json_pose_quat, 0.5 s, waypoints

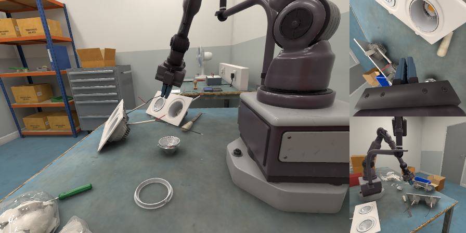R 304 -262 146, 35 -20 -92, -93 4 -36, 4. Camera 201 362 272, 11 -94 -33, -99 -10 -5
{"arm": {"position": [0.304, -0.262, 0.146], "rotation": [0.061, -0.665, 0.719, -0.194], "gripper": 0.004}}

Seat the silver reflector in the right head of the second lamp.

{"arm": {"position": [0.284, -0.141, 0.162], "rotation": [0.030, -0.851, 0.498, -0.163], "gripper": 0.007}}
